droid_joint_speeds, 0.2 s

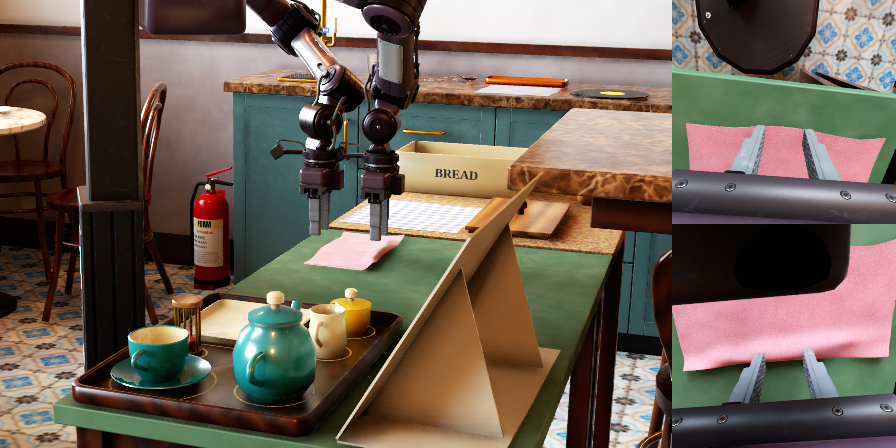R joints 69 21 -116 86 -55 -18 6, 391 -84 43, 0 0 -100, 52 85 0, 40. L joints 50 11 -100 87 -69 -38 131, 288 -21 44, 0 0 -100, 53 85 0, 40. Torso joints 899. Base. Camera -216 -2091 557, 24 94 -23, 97 -25 1

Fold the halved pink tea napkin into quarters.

[0.00, 0.00, 0.00, 0.00, 0.01, -0.01, -0.03, 0.64, -0.01, -0.01, 0.01, 0.00, -0.02, 0.00, 0.05, 0.64, 0.000, 0.000, 0.000, 0.00]
